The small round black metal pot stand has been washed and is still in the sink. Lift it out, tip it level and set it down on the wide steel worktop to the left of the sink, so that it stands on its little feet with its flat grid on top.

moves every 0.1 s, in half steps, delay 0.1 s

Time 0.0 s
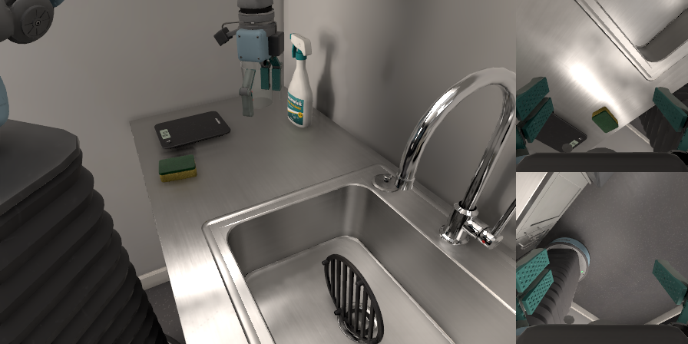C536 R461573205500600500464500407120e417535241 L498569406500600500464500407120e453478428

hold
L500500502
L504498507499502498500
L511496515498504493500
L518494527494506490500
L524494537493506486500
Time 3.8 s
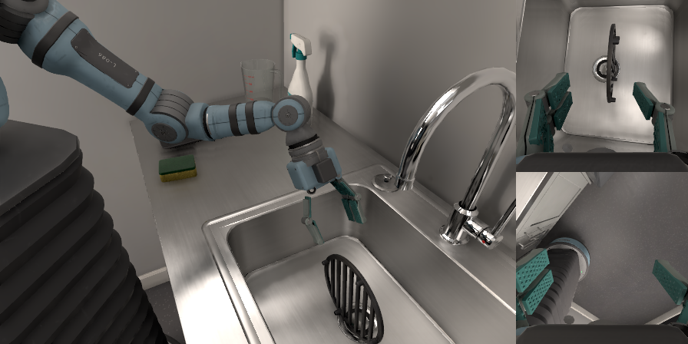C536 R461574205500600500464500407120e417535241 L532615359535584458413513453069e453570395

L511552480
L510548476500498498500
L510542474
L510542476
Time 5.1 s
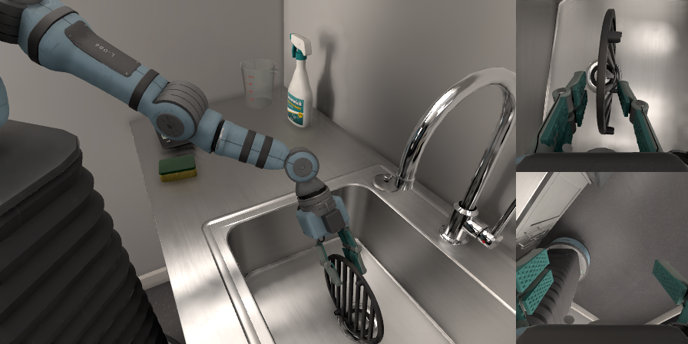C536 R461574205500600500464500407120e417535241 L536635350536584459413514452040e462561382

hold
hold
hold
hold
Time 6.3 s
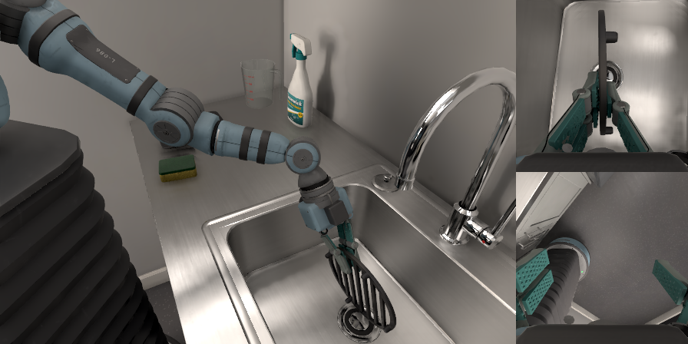C536 R462574205500600500464500407120e417535241 L537628350537584461414515452007e458565384

L496464517505496487500
L495464521508494485500
L492464525510494484500
L491462529513494481500
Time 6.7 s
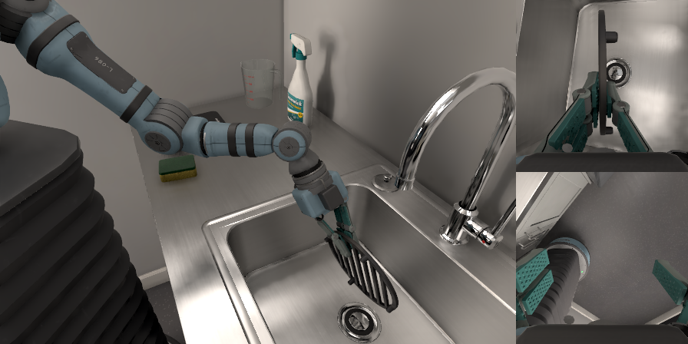C536 R462574205500600500464500407120e417535241 L536621354545583468417525450007e452572388

L488460532515492479500
L485458536517490480500
L482454541520490478500
L478454546520488476500
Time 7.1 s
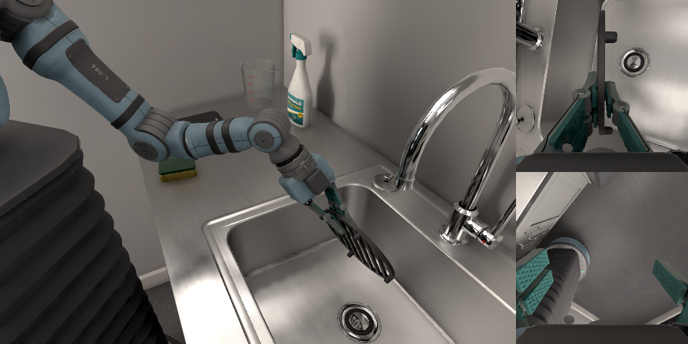C536 R462574205500600500464500407120e417535241 L534612362559579482426543449007e444578391

L476454548522486477500
L474456549522486477500
L473460553522486477500
L471464559524486477500
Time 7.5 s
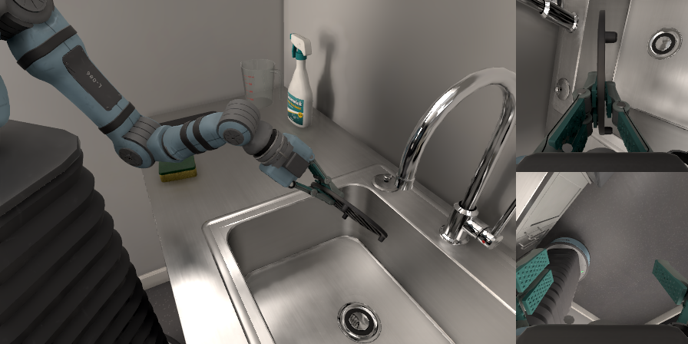C536 R461574205500600500464500407120e417535241 L528602372572569501440563451007e434583393

L467474566526484479500
L464486572525482481500
L463496577525480483500
L461506585527478484500
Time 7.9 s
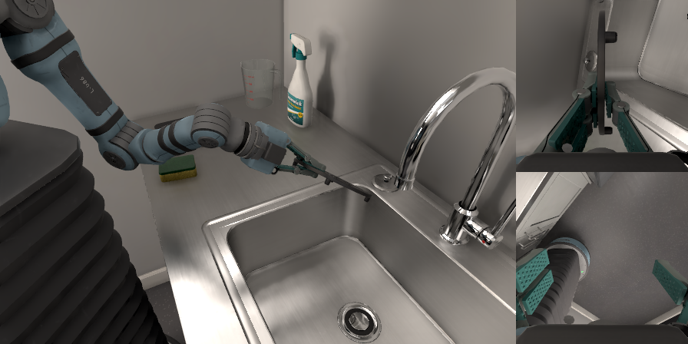C536 R461574205500600500464500407120e417535241 L521597386580556522457579457007e424587397

L463514586528478486500
L463522586528478488500
L462526590526476488500
L461530591528476488500
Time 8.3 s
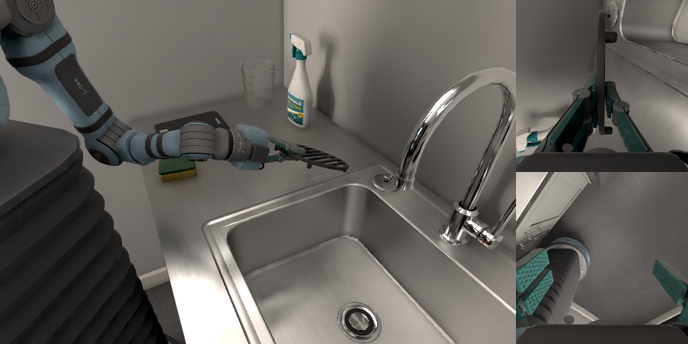C536 R461574205500600500464500407120e417535241 L513600405580540545472591468007e413588404

L462534590527478490500
L463540586525480492500
L467546568518486494500
L477550544511490497500
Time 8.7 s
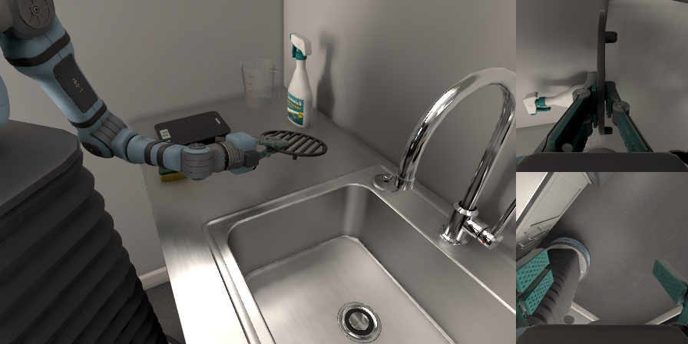C536 R461574205500600500464500407120e417535241 L506608425573524564484597482007e408587410

L487542519506494499500
L492530506
L496518499
L496510499
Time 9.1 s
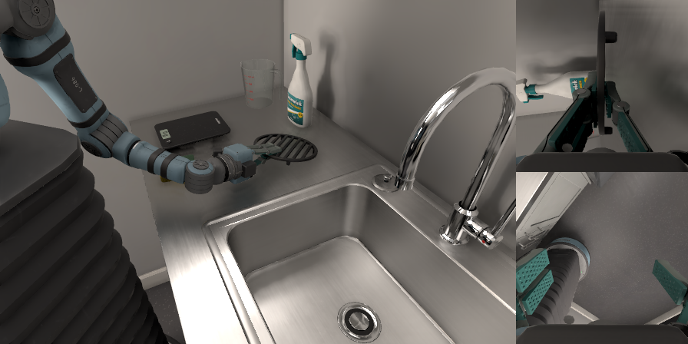C536 R461573205500600500464500407120e417535241 L503617431571519568486598486007e408587410

L498506500
hold
L500502500500500502500
hold
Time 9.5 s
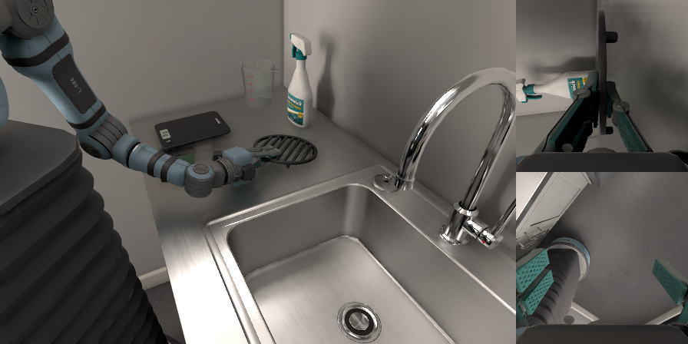C536 R461574205500600500464500407120e417535241 L503619431571519568487598487007e408587409

hold
L500502502500500502529
hold
L500500500
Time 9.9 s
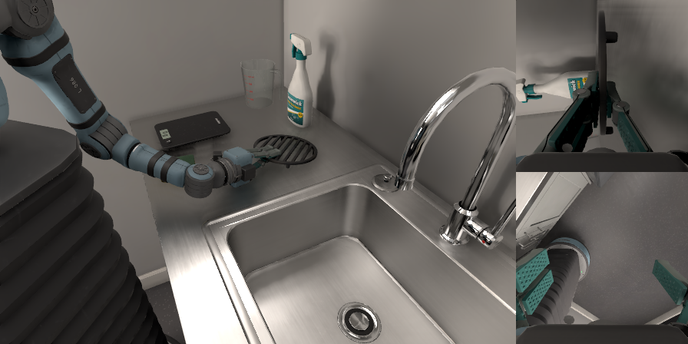C536 R461574205500600500464500407120e417535241 L502619431571518568487598487009e408587409

hold
hold
hold
L498498500498500501500
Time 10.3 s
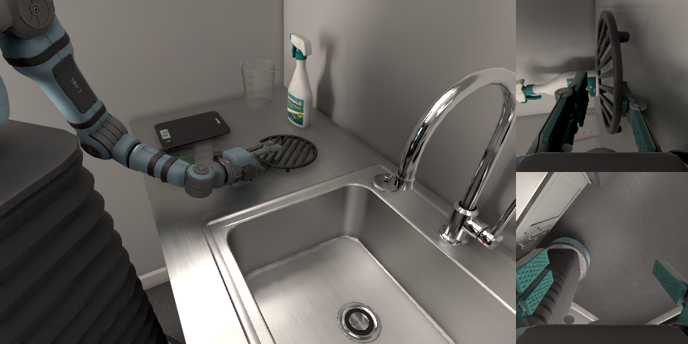C536 R461574205500600500464500407120e417535241 L503619431571519568486598487036e408587409

L496498499494500507500
L493498494489500512500
L488496489484500517500
L481496483481500518500
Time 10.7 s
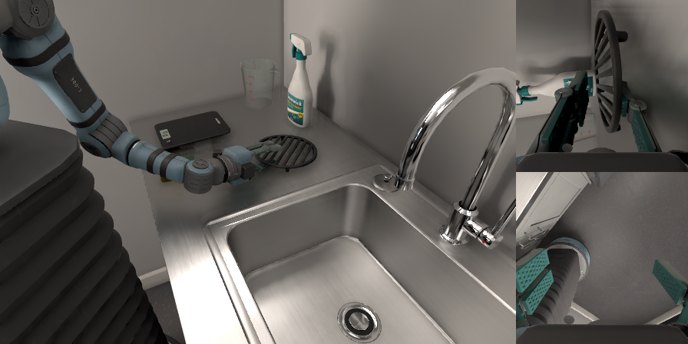C536 R461574205500600500464500407120e417535241 L502619431570525567482597483036e407587410

L475498475484500517500
L470498470488500514500
L468498470494500507500
L464498469498500501500
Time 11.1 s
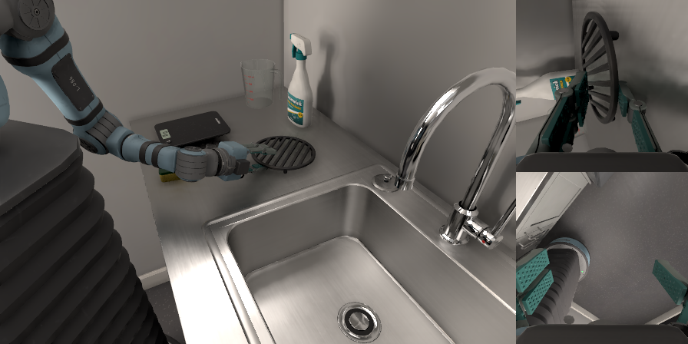C536 R461573205500600500464500407120e417535241 L497619426566542563470591471036e404586412

L463496464500500498500
L463486464503502497500
L463472466505508495500
L468454472505516495500
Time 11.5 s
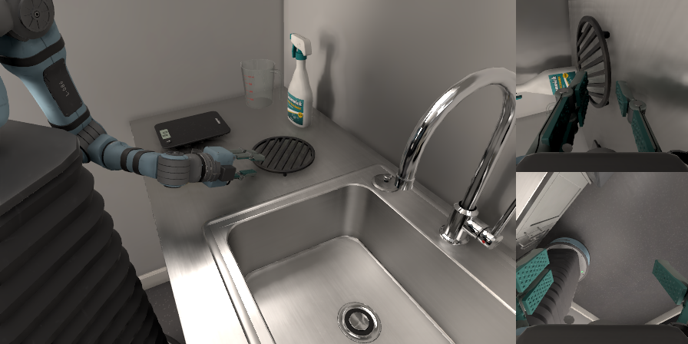C536 R461574205500600500464500407120e417535241 L489617418566542562469591471036e396587406

L476434480503524495500
L484436488503524495500
L491454494503518497500
L497472497500510498500
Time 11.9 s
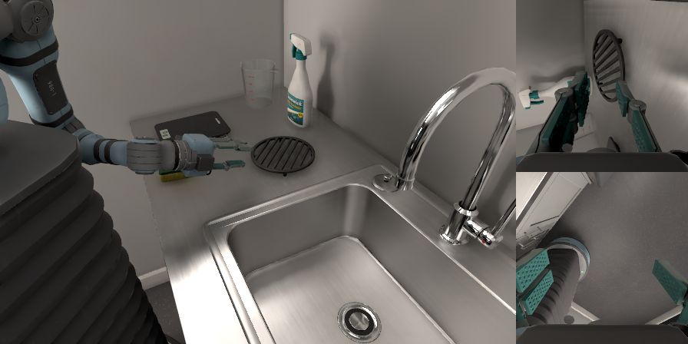C536 R461574205500600500464500407120e417535241 L483605413576538552468592478036e385585409

L500488500
hold
hold
hold
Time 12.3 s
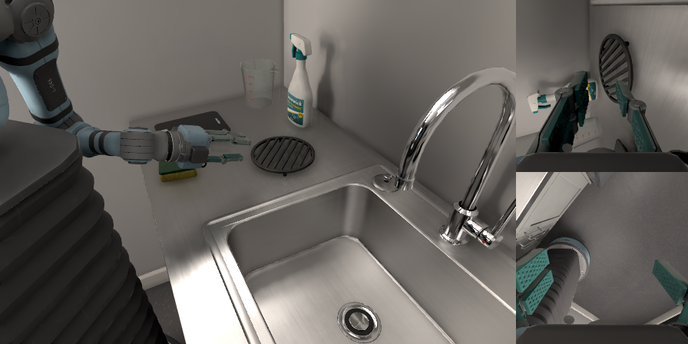C536 R461574205500600500464500407120e417535241 L483601412579538549468592480036e384583412

hold
hold
hold
hold
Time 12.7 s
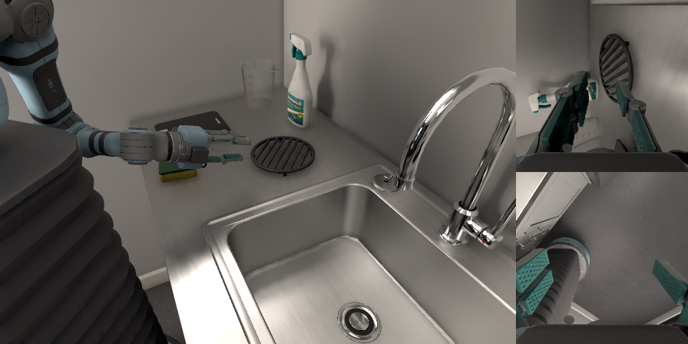C536 R461574205500600500464500407120e417535241 L483601412579538549468593480036e384583411

hold
hold
hold
hold
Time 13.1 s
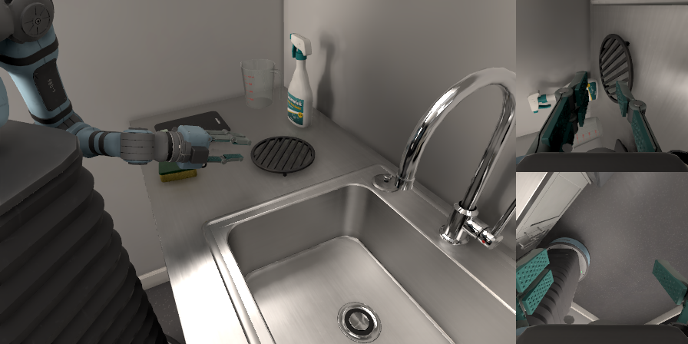C536 R461574205500600500464500407120e417535241 L483601412579538549468593480036e384583411

done
